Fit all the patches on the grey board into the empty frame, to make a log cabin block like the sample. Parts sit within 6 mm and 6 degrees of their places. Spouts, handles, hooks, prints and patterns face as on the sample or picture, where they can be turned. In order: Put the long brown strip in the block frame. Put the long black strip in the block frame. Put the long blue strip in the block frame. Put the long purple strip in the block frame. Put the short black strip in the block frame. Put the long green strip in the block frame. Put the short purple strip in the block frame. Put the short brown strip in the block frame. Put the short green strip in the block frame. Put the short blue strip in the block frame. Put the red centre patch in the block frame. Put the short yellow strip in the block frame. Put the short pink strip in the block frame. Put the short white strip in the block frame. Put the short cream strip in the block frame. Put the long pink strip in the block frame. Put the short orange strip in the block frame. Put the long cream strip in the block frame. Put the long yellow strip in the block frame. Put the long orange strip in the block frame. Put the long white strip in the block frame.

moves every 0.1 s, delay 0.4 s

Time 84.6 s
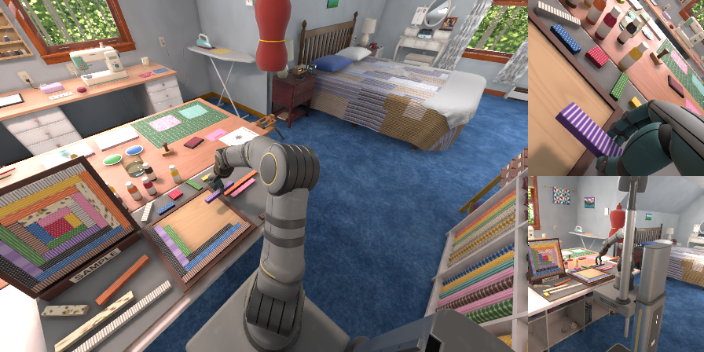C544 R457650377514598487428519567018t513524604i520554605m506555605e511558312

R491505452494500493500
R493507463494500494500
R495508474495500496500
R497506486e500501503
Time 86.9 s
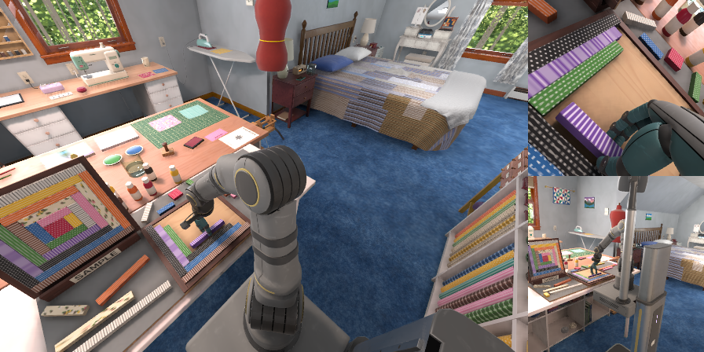C544 R452659341529591471435541564018t513524604i520554605m506555605e504554303

hold
Rt501508498i499495499m499497500
Rt500503500i500498500m500499500
Rt500499500i500501500m500501500
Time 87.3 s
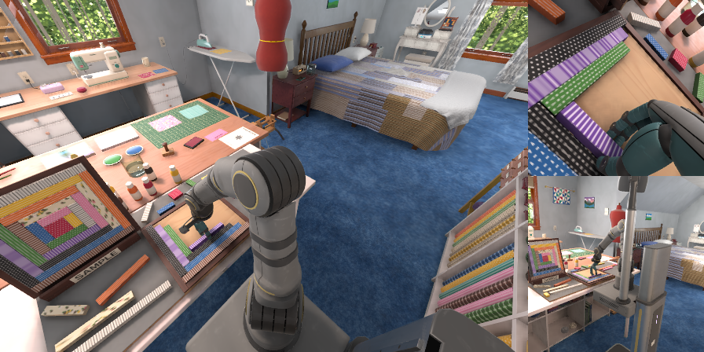C544 R452659339529591471435541564018t512524604i520554605m506555605e503553302

Rt500499500
Rt500498500i500502500m500502500
Rt500498500i500503500m500503500
Rt500497500i500504500m500503500
Ri500505500m500501500
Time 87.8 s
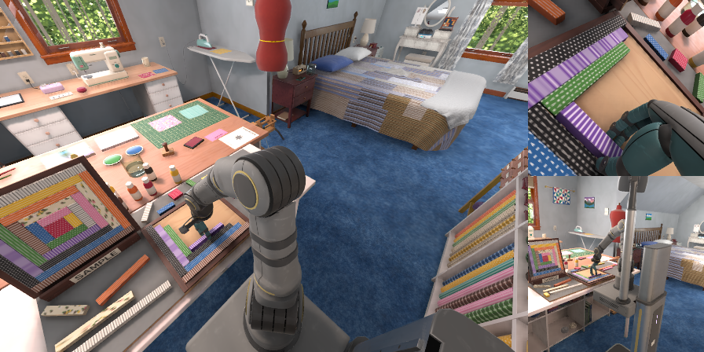C544 R452659339529591471435541564020t512523605i520555606m506556605e503553302

Ri500505500
hold
R500499501i501505501
R500490501
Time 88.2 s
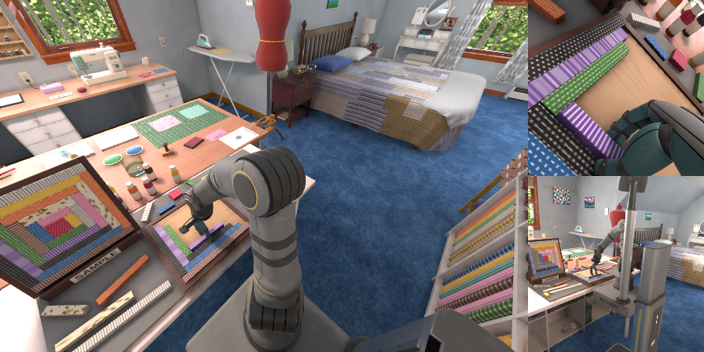C544 R452659339529591471435541564025t512520605i520557605m506559605e503553302

R501480502
R507478505501500501500i500501500
R516483509503500503500i499498500m500501500
R529489515505500505500
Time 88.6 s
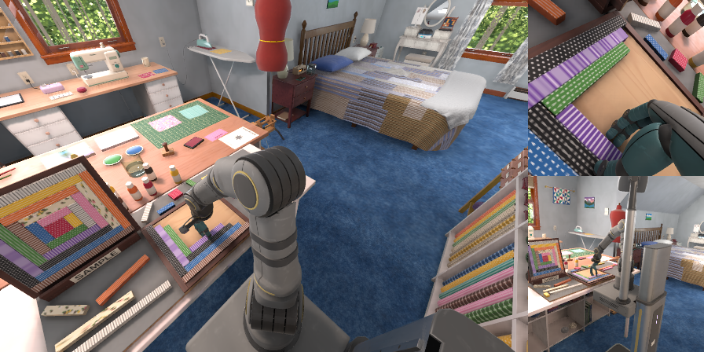C544 R452658339529591471435541564028t512520605i520561606m506559605e503553301

R540492521507500507500
R550493526507500507500
R556495530508500507500
R558496531508499507500
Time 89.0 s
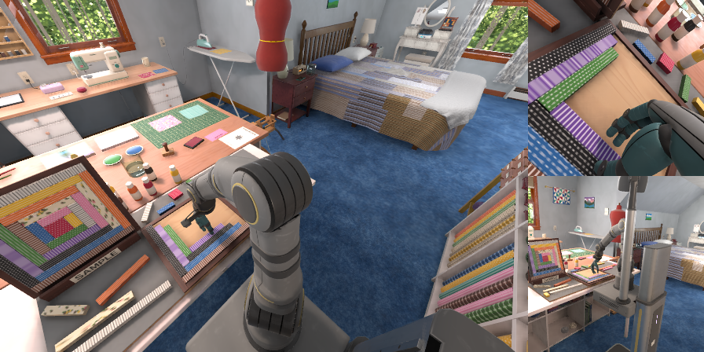C544 R457652342526593474433537565028t512519605i520561606m506559605e504550292

R559499532508499507500
R559501532508499507500
R559503531508499507500
R555504529508499507500
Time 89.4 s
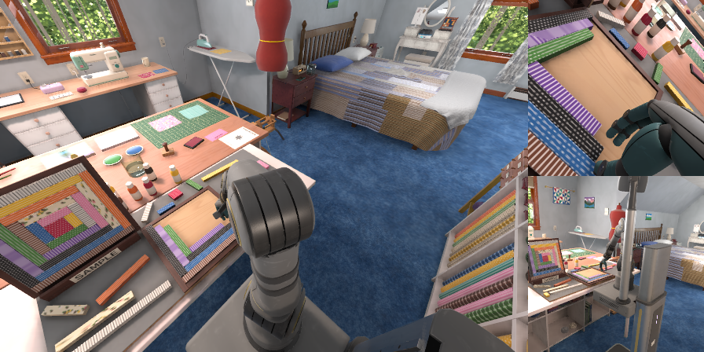C544 R476650352516597483431524568028t512519605i520560606m506560605e504549285

R550506526508499507500
R539511521507500506500e532509519
R528516515506500504500
R515513508
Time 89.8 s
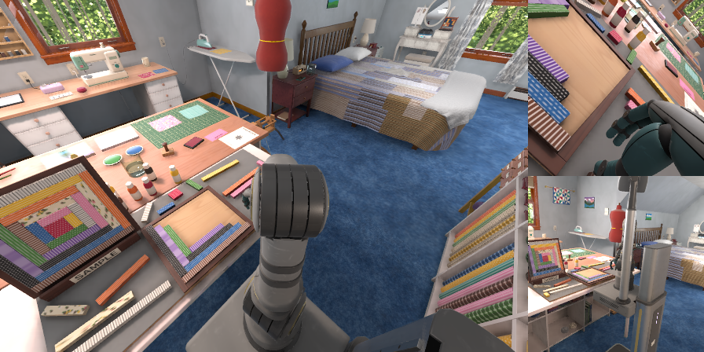C544 R496651364507599492428510569028t512519605i520560606m506560605e512551292

hold
R500501501500500500500
hold
hold
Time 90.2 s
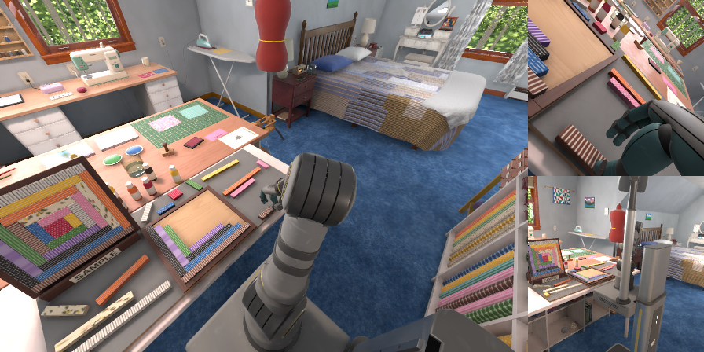C544 R508655370501600500428501569028t512519605i520560606m506560605e522554298

hold
hold
R499500500
R498500500
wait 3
R499505501
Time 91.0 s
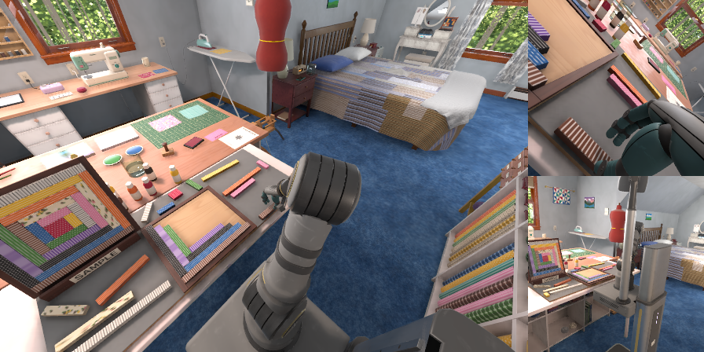C544 R508656370500600500428500569028t512519605i520560606m506560605e522554298

R499511501
R499515501
R499514500
R499511500
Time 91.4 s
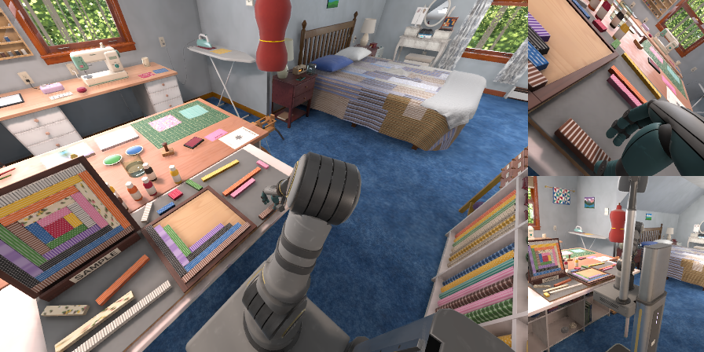C544 R508656370501600500428500569028t512519605i520560606m506560605e522554299

R499508500
hold
hold
R500500501
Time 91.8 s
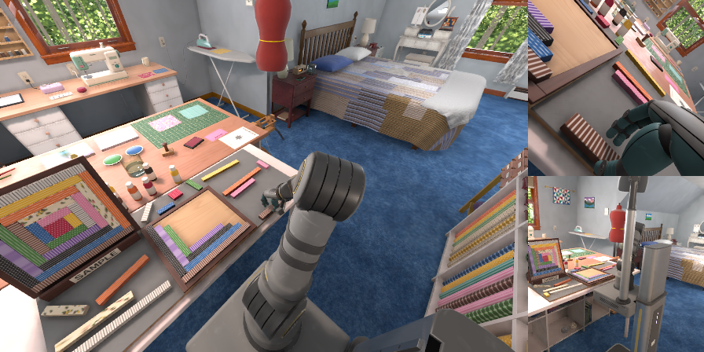C544 R508661370500600500428501569028t512519605i520560606m506560605e526556302

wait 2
Rt501503500i500495500m500497500
R500501500t501506500i500493500m500495500
Ri500493499
Rt500504500m500495500
Rt500503499m499499500
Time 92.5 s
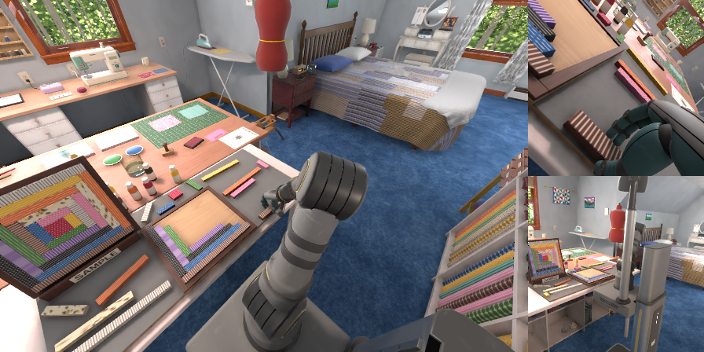C544 R508662370500600500428500569028t512520605i520560606m506560605e527557302

R499498500t501508498i500495499m499498499
R499489500t501511496i499494498m499497498
R498478501
R492472505499504500500t501511497i499493498m500495498
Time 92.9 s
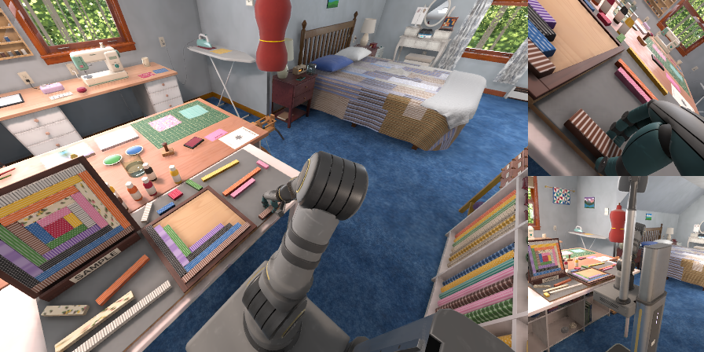C544 R508662370500600500428500569019t513523605i520554606m506555606e527557302

R484473510498509499500
R472482516497515498500
R462490521496519497500
R454495522496521497500
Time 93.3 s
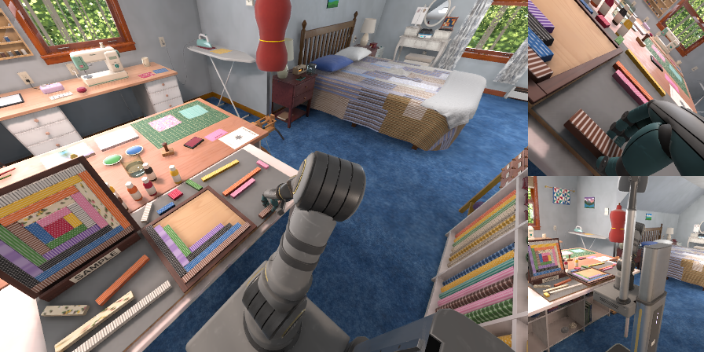C544 R507657370501600500428501570018t513524604i520554605m505555605e522554299

R449496522495522497500
R447496518495522497500
R447496514495522498500
R449497509495522498500
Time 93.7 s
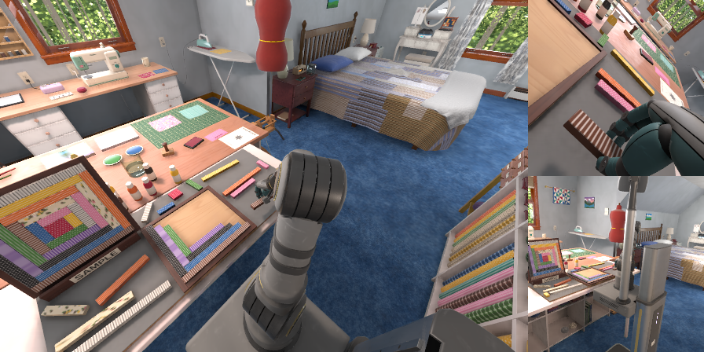C544 R497651376503600495442506582018t512524604i520554605m505555605e514553299

R452497504495523499500
R454498499495523499500
R456499494495523499500
R458500488495522499500
